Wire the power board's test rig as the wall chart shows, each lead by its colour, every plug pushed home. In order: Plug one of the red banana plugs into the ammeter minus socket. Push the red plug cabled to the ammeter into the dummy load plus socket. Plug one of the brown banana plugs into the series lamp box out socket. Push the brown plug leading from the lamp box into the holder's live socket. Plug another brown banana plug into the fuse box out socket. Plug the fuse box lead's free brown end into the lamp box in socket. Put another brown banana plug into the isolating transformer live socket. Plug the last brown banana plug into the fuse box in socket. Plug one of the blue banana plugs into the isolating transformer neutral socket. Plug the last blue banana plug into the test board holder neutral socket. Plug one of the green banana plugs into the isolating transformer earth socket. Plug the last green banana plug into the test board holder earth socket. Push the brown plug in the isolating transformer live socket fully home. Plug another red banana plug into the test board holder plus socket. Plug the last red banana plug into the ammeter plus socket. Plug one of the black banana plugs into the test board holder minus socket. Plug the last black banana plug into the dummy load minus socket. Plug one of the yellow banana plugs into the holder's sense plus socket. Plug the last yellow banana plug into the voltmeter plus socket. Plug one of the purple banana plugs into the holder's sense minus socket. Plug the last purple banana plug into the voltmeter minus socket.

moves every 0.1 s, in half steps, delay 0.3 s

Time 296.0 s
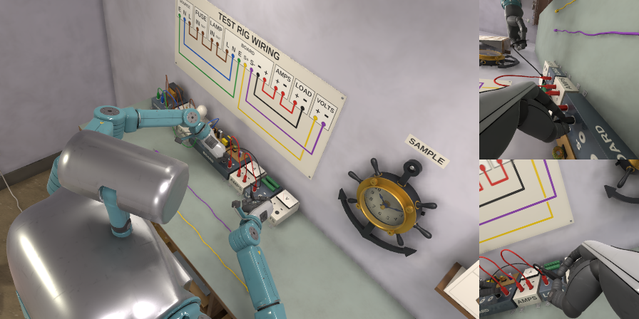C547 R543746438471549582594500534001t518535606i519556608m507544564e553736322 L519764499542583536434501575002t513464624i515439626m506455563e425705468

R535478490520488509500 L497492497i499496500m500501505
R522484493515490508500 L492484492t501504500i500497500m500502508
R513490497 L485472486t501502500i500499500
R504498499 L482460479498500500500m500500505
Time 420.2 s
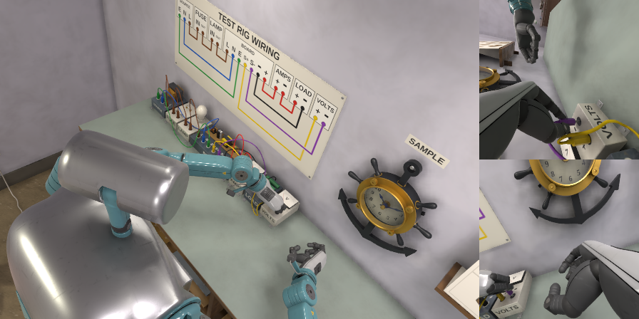C547 R581750400476550583596500528013t517527606i517567608m506544574e563720281 L568762443547582533434507575000t514464624i516444626m506455563e461722448

L493528504
L492528506
L492524508
hold
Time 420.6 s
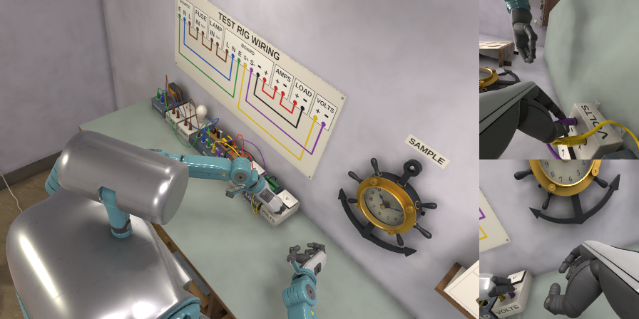C547 R581750400476550583596500528013t517527606i517567608m506544574e563720281 L568764443548581533434508575000t513463623i516444626m506455563e460724447

hold
L494520507
L497520505
hold
L495522503
hold
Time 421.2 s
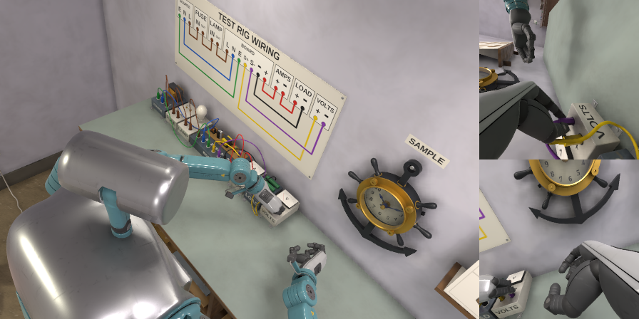C547 R581750400476550583596500528013t517527606i517567608m506544574e563720281 L568765443548581533435508575000t513462623i516443626m506455563e460724447

L493522502
L491522502
L489522503
L490522506
hold
L492522508
